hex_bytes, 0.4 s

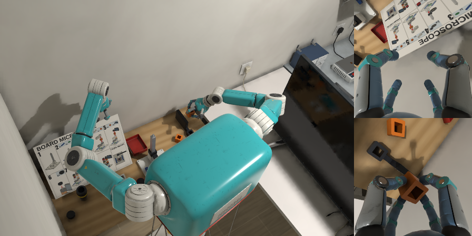R 194 1500 1213, -55 83 13, -41 -40 82, 34, tips 0 -24 122, 24 0 123, 0 24 123, -23 0 123. L -251 1257 993, -10 97 24, -70 10 -70, 67, tips 0 40 123, 40 0 123, 0 -40 123, -40 0 123. Base. Camera 2414, 6 79 61, 100 -8 0

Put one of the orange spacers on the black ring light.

C587706CC80D7E681BD80800800800800800800800800800800800800800800800800800800772800800800800800800800800800800800800800800800
